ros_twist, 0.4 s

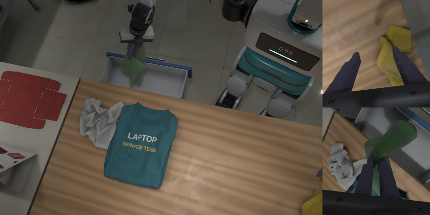R 360 -550 1053, 24 -24 -94, -68 65 -34, 12. L 383 375 974, 11 9 -99, 2 100 9, 68. Base. Camera 742 -12 2072, -22 -27 -94, -55 83 -10

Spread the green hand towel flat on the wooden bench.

right_twist: {linear: {x: 0.002, y: -0.149, z: -0.045}, angular: {x: 0.04, y: 0.03, z: -0.39}}
right_gripper: {position: 0.007}
left_twist: {linear: {x: 0.000, y: 0.000, z: 0.000}, angular: {x: 0.00, y: 0.00, z: 0.00}}
left_gripper: {position: 0.068}
cmd_vel: {linear: {x: 0.000, y: 0.000}, angular: {z: 0.000}}
